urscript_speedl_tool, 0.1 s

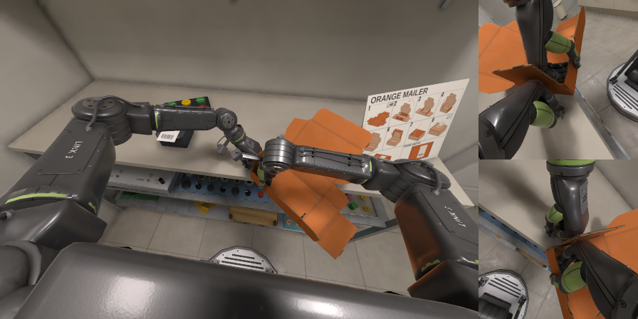R 81 513 273, -5 95 -30, 13 30 94, 5, tips 16 31 123, 21 57 126, 5 46 123, -12 47 122, -28 81 109. L 36 531 356, -9 100 -2, -97 -8 21, 0, tips 15 -40 124, 17 -52 126, 6 -44 68, -10 -41 60, -22 -41 55. Base. Head 8 54. Camera 1407, 0 81 59, 100 0 0

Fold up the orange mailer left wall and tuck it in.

speedl(in_tool([0.000, 0.000, 0.000, 0.00, 0.00, 0.00]), a=5) # right
rq_move(255) # right
set_thumb([0.000, 0.000, 0.000]) # right
set_index([0.000, 0.000, 0.000]) # right
set_middle([0.000, 0.000, 0.000]) # right
set_ring([0.000, 0.000, 0.000]) # right
set_little([0.000, 0.000, 0.000]) # right
speedl(in_tool([0.000, 0.000, 0.000, 0.00, 0.00, 0.00]), a=5) # left
rq_move(255) # left
set_thumb([0.000, 0.000, 0.000]) # left
set_index([0.000, 0.000, 0.000]) # left
set_middle([0.000, 0.000, 0.000]) # left
set_ring([0.000, 0.000, 0.000]) # left
set_little([0.000, 0.000, 0.000]) # left
set_base([0.000, 0.000, 0.00])
set_head([0.00, 0.00])
